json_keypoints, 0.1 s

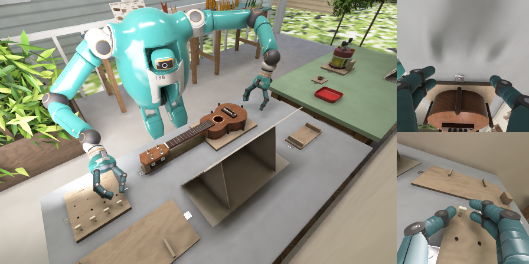R 545 -417 59, 93 4 -35, 17 -93 32, 21, tips 0 -19 145, 12 19 146, -12 19 146. L 427 344 56, 1 -28 -96, 100 5 -1, 89, tips 0 54 145, 12 -53 147, -12 -53 147. Base. Camera 995 -347 646, -63 38 -68, 54 84 -3
{"right": {"points": [432.8, -422.5, 101.3, 541.6, -398.2, 52.3, 548.4, -436.3, 65.6], "thumb": [0.0, -19.3, 145.2], "index": [11.5, 18.6, 146.3], "middle": [-11.5, 18.8, 146.4]}, "left": {"points": [425.8, 377.9, 171.5, 481.3, 346.5, 56.1, 372.0, 341.1, 56.9], "thumb": [0.0, 53.8, 145.3], "index": [11.5, -52.9, 146.7], "middle": [-11.5, -52.6, 146.6]}, "base": [0.0, 0.0, 0.000]}

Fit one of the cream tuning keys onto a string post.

{"right": {"points": [434.0, -422.2, 98.8, 543.0, -398.1, 50.3, 549.7, -436.1, 63.6], "thumb": [0.0, -19.4, 145.1], "index": [11.5, 18.7, 146.3]}, "left": {"points": [426.0, 377.8, 171.4, 481.4, 346.5, 55.9, 372.2, 341.0, 56.8], "index": [11.5, -52.9, 146.9], "middle": [-11.5, -53.0, 146.8]}, "base": [0.1, -0.1, 0.000]}
